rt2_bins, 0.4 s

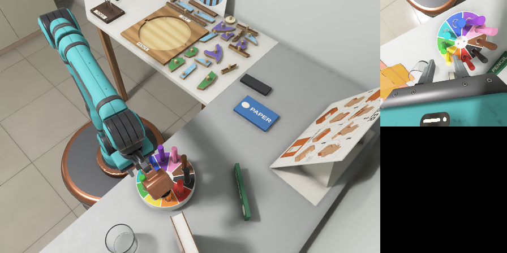R 403 -234 210, 0 0 -100, 50 86 0, 44. Base. Camera 704 -513 1027, -22 50 -84, 92 39 -1

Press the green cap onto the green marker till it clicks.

0 128 128 129 128 128 128 153 128 128 128
